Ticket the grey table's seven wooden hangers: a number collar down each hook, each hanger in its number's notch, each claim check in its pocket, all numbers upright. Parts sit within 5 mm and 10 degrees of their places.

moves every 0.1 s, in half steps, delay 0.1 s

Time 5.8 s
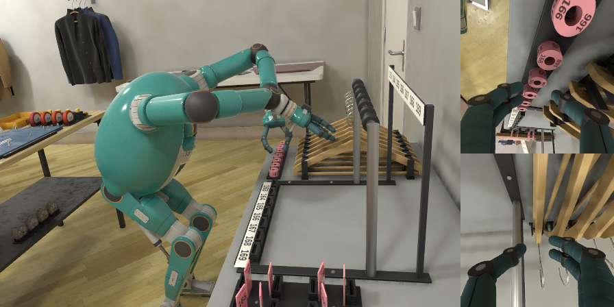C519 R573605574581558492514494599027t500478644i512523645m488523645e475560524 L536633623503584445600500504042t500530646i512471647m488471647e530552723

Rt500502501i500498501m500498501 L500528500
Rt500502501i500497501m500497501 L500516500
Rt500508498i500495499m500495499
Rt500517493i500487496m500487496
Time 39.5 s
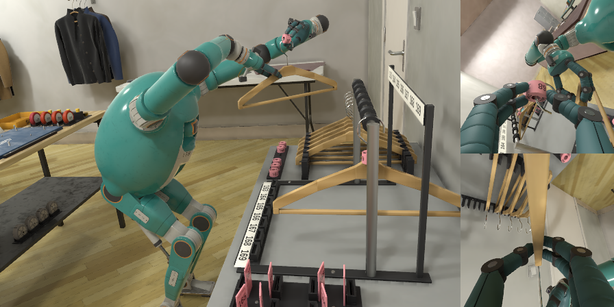C519 R537560626575556535459497591006t500489645i512512646m488512647e472534533 L553530632438522424477587544024t500521645i512480646m488479646e530545712

L485492493522500443500
L485494493522500443500
L483496495519500442500
L483498495517502442500e471450513
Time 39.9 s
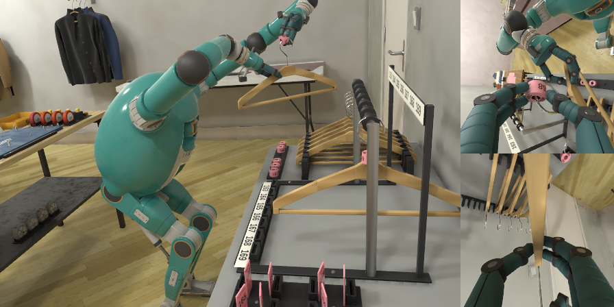C519 R537560626575556535459497591006t500489645i512512646m488512647e472534533 L550529631455557431514580558024t500521645i512480646m488479646e525533711

L485500495517504442500
L485502495516506441500
L485506493516506441500
L485506495517506442500e483482513
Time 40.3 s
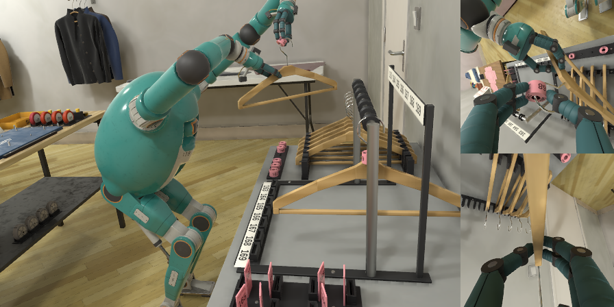C519 R537560626575556535459497591006t500489645i512512646m488512647e472534533 L547530630485580441548558566024t500521645i512480646m488479646e519525714

L486508497518508444500e492494507
L487510494520508444500e496496501
Rm500477488 L488510496520508444500e500500500
L488510496520508444500e496496501
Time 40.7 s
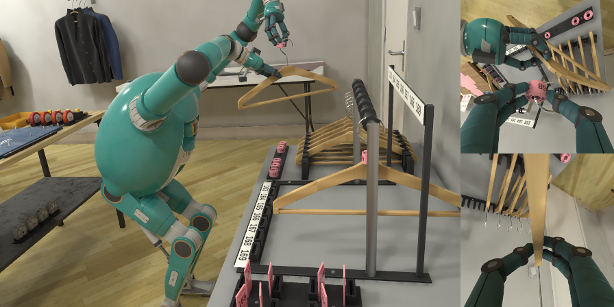C519 R537560626575556535459497591006t500489645i512512646m488512647e472534533 L545532629518587453570522568024t500521645i512480646m488479646e518524715

L492514496522506445500e497496499
L493514498522508445500e502498493
L495516498524508444500
L497518499523508447500
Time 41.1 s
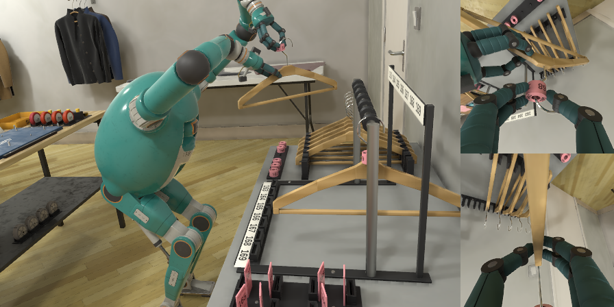C519 R537560626575556535459497591006t500489645i512512646m488512647e472534533 L544535628556576467573474563024t500521645i512480646m488479646e518523714

L503518501521510458500
L508520504519510472500
L515522505512508485500
L520524508504504499500
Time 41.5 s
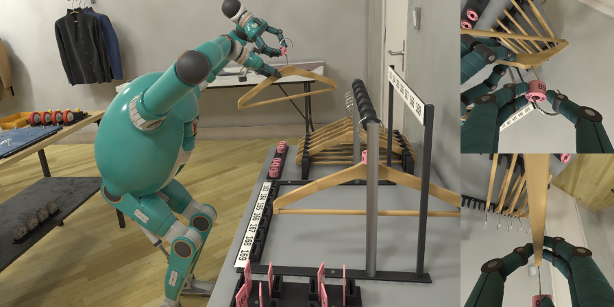C519 R537560626575556535459497591006t500489645i512512646m488512647e472534533 L545538629570565472568450553024t500521645i512480646m488479646e518523715

L520520508494498517500
L517514506485496533500
L513510506478494544500
L510510505476494551500
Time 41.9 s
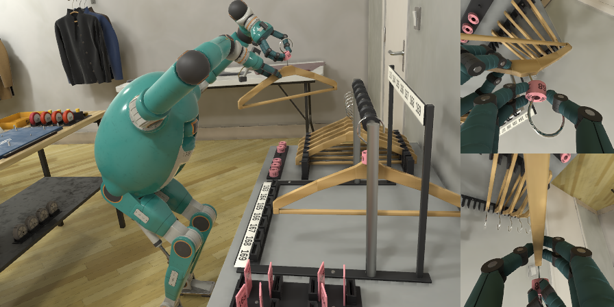C519 R537560626575556535459497591006t500489645i512512646m488512647e472534533 L549543630556576466576470558024t500521645i512480646m488479646e520528719

L508514504480496550500
L508516504483498540500
L503516503491500522500
L498516501
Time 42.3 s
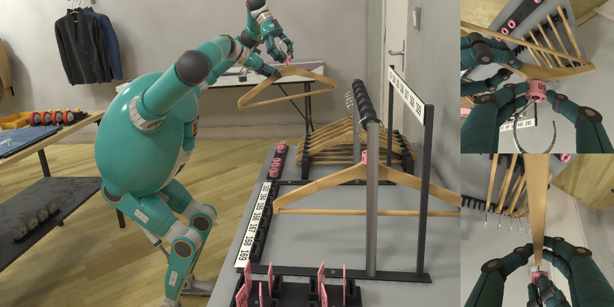C519 R537560626575556535459497591006t500489645i512512646m488512647e472534533 L550546631534584458579500562024t500521645i512480646m488479646e522533721

L497510499
L500502500500500500500
hold
L500500500
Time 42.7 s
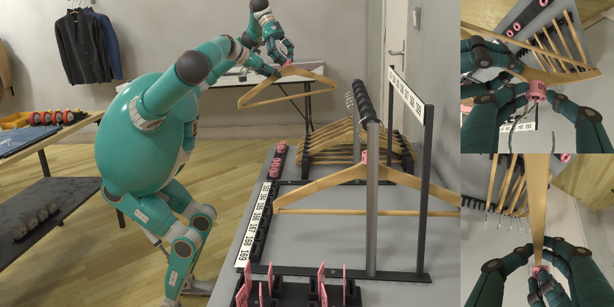C519 R537560626575556535459497591006t500489645i512512646m488512647e472534533 L550547631533584457579501562024t500521645i512480646m488479646e523533721

Lt500489496i500509497m500509497
L499502498t500496499i500503499m500503499
L501502497t500501500i500499500m500499500
Lt500502500i500498500m500498500
Lt500503500i500497500m500497500
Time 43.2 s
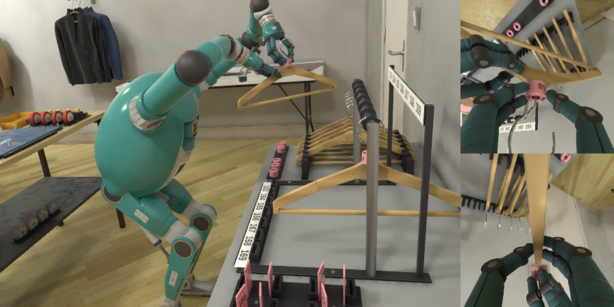C519 R537560626575556535459497591006t500489645i512512646m488512647e472534533 L550548631533584457579501562029t500523645i512478646m488477646e523533721

Lt500504500i500496500m500496500
L498500501t500506500i500494500m500494500
L493498509m500496500
Rt500525486m500477487 L486494520t500504500
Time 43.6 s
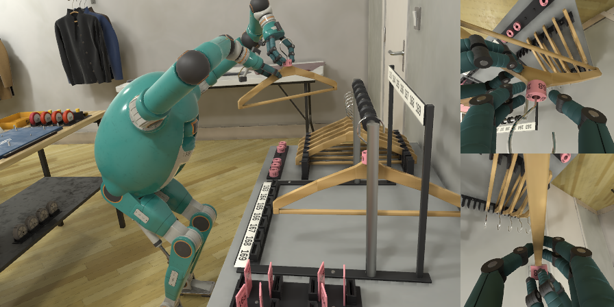C519 R537560626575556535459497591006t500489645i512512646m488512647e472534533 L549548631533584457579501561039t500528645i512473646m488472646e523533722

R494500496500508500500 L479490531e485494529
R490502491500518500500 L475490537e482494537
R485502488500526500500 L474496544500504500500
R479504484500532500500e500470523 L474508546500510500500
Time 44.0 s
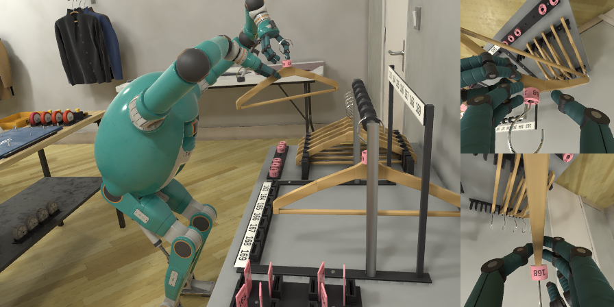C519 R535560623580556524474497596006t500489645i512512646m488511646e472532535 L543546640532584456580500560042t500530645i512471646m488472646e519533729

R479504482500534500500e506476528 L485526535500516500500
R478504480500536500500e519490529 L497542520500520500500
R480506480500538500500e523490534 L504550511501522502500
R483508477500538500500 L506550511501524502500
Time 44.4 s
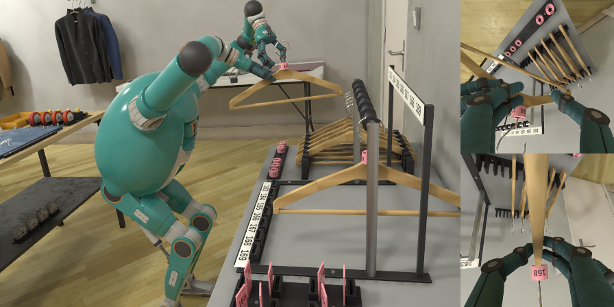C519 R530562618583556501501497600006t500489645i512512646m488511646e475528541 L543555645525584452588500547042t500530645i512471646m488472646e518539738

R484508474500538500500 L504550511500524500500
R487510471500538500500 L503550509500522500500
R491516465500538500500 L504552505500522500500
R496520459500536500500 L503556501500524500500
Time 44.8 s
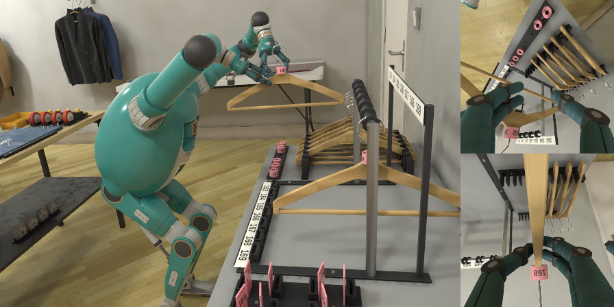C519 R528565610580556478529497596006t500489645i512512646m488511646e478525548 L543567646517584448595500531042t500530645i512471646m488472646e517545743

R502524452500536500500 L502558495500522500500
R506528447500536500500e502496506 L500560487500522500500
R512532434500534500500e495500491 L497560480500520500500
R518530421500528500500e491514469 L494558472500516500500
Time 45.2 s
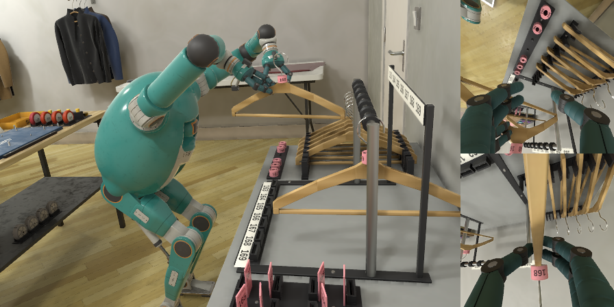C519 R529570599573556460551496586006t500489645i512512646m488511646e478525548 L543578644509584446599500517042t500530645i512471646m488472646e519551744

R526526409e476528441 L491556465500512500500
R532520401e459538417 L490552461500510500500
R530518397500494500500e448550412 L489550457500508500500
R528516396500492500500e433546412 L488546455500508500500
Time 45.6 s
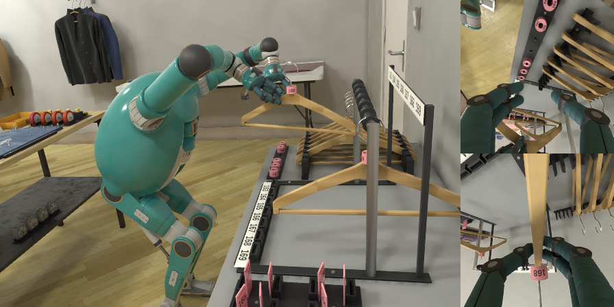C519 R537576575571556457554496584006t500489645i512512646m488511646e470534532 L540591634504584446600500508042t500530645i512471646m488472646e523555739

R523512395500490500500 L487542454
R517512396498490501500 L486542452500504500500
R514510393499490498500 L485540448e523510458
R512508393499490498500 L487538447e521508458
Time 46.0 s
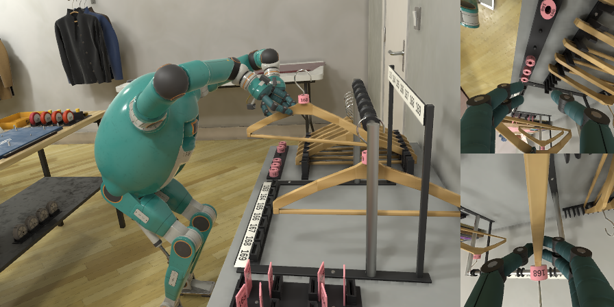C519 R541578552574556463548496588006t500489645i512512646m488511646e452543517 L537601623503584446600500505042t500530645i512471646m488472646e529558730

R507506393500488500500 L485536448
R505506392500488500500 L485536448
R502504390499488498500 L485536448
R501504393497488499500 L487534447
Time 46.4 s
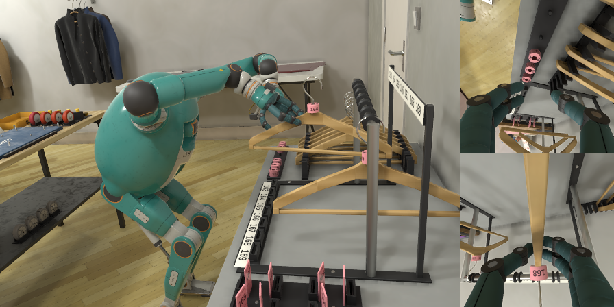C519 R542579531577556469540496591006t500489645i512512646m488511646e433549509 L534608613503584446600500505042t500530645i512471646m488472646e533561719

R501504393498488501500 L487534447
R500504391500488500500 L484536446
R500504391500488500500 L484536446
R498504392499488498500 L485534448e507514450
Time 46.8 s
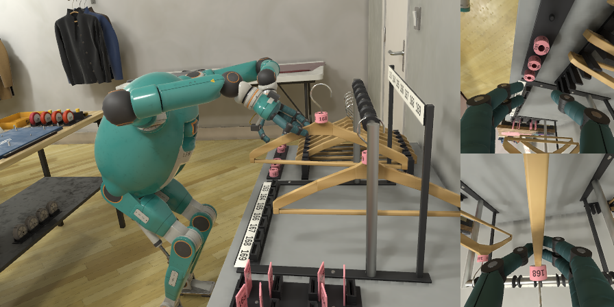C519 R543580507579556476532496595006t500489645i512512646m488511646e423552508 L531616601502584446600500505042t500530645i512471646m488472646e536566707

R498502392499486498500 L488532451e505512449
R499502394498486501500 L488528455e503516456
R499504400498488501500 L488524462e501514463
R500502413497490499500 L493520469e500508470
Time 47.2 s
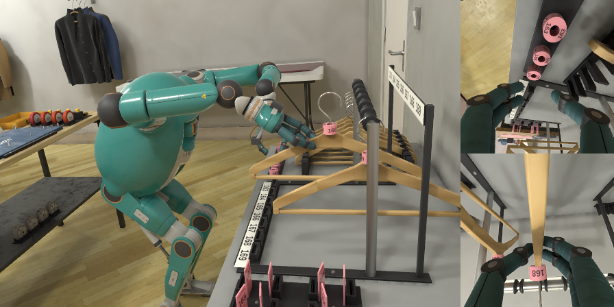C519 R543581484581556484522496597006t500489645i512512646m488511646e422553508 L528622591503584446600500505042t500530645i512471646m488472646e537569697

R499502434498492501500 L494516477
R500500455 L496510484
R501500478499498498500 L497506492
R500498494
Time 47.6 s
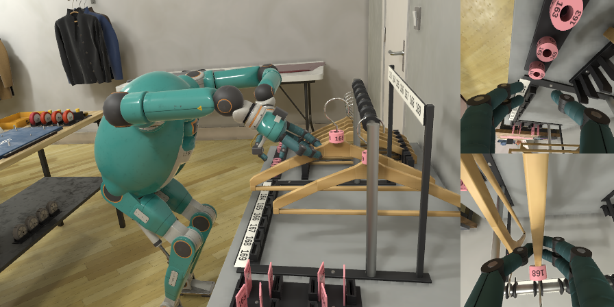C519 R543581473582556487518496598006t500489645i512512646m488511646e425553508 L527625587503584446600500505042t500530645i512471646m488472646e536570692

hold
hold
R516486498501500502500 L500506500
R534474494 L500514500500502500500
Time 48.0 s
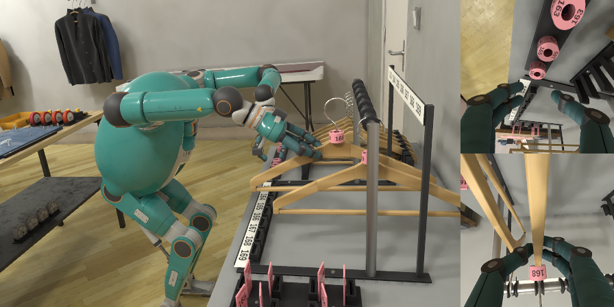C519 R546579473582556487518496598006t500489645i512512646m488511646e427553508 L527626587502584446600500505042t500530645i512471646m488472646e536570692

R541476491 L502520499
R539486490 L502522499
R535498491e543494507 L499524498499502498500
R533508492 L498524501
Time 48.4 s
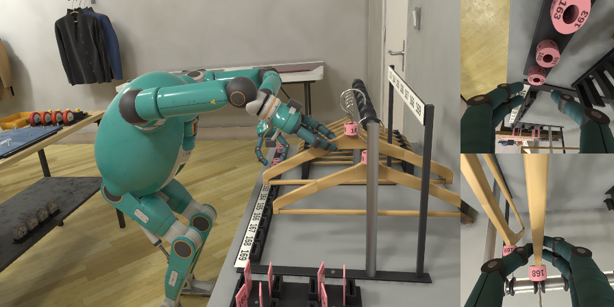C519 R553577471581557487518496598006t500489645i512512646m488511646e437552509 L527630587502584446600500504042t500530645i512471646m488472646e536573692

R527514492 L500522500500502500500
R521526494 L500520500
R516532496 L499520498
R509532497 L499516498
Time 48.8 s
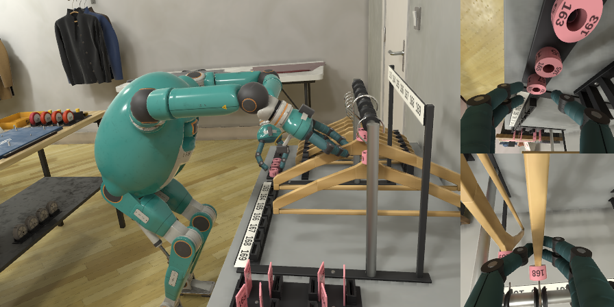C519 R558582470581557487518496598006t500489645i512512646m488511646e443553510 L527635587502584446600500503042t500530645i512471646m488472646e536577692

R504530499 L500514500500502500500
R500526500 L500512500
R500514500500498500500
R500504500
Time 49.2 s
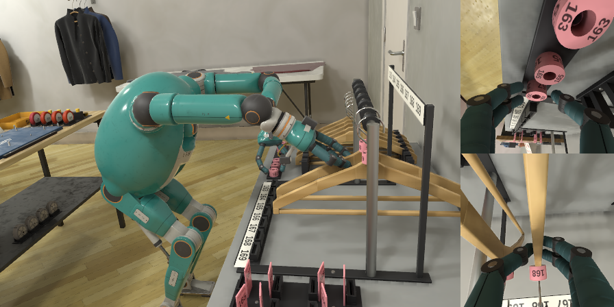C519 R559588470582557488518496598006t500489645i512512646m488511646e443555509 L527637587501584446600500502042t500530645i512471646m488472646e536578692

hold
hold
Rt500519491i500482492m500482492 Lt500496500i500503500m500503500
Rt500507498i500494498m500494498 Lt500493500i500506500m500506500
